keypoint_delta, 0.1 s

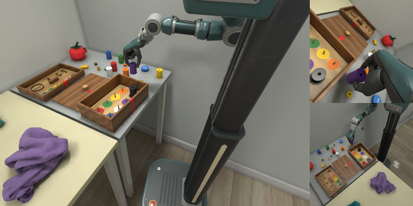R -100 407 732, 0 100 0, -97 0 25, 18, tips 15 23 124, 15 67 125, 6 43 65, -10 40 58, -21 41 52. Base. Camera 550, 2 67 74, 100 -3 0

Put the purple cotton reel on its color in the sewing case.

R490495447487500503515500492t501515497i502486497m500501498r500500500l500500500 B500500500
